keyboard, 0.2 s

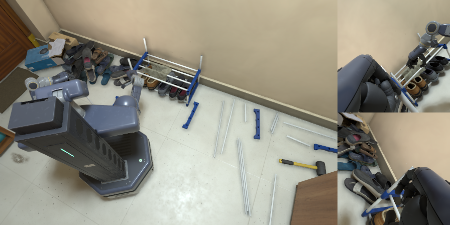R -360 1213 963, -17 94 30, -44 -34 83, 18, tips 17 23 107, 17 70 108, 6 43 74, -10 41 66, -21 39 60. L -662 1006 778, 42 88 21, -70 46 -55, 0, tips 21 -44 80, 18 -45 124, 6 -44 75, -10 -40 67, -22 -38 60. Base. Camera 1586, -5 88 48, 100 5 0

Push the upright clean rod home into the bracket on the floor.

L> r4 w2 index 0 2 -1
